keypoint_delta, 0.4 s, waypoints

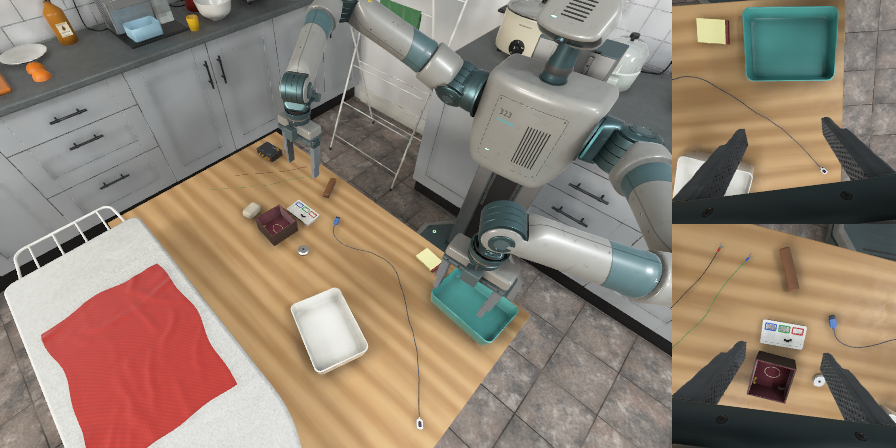R -108 735 817, -1 100 -1, 75 0 -66, 98. L 276 714 357, 0 100 1, 75 1 -66, 98. Camera 948, 0 78 62, 100 1 0

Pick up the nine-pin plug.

R571558508485493407457486470 L447492558486503581505488500
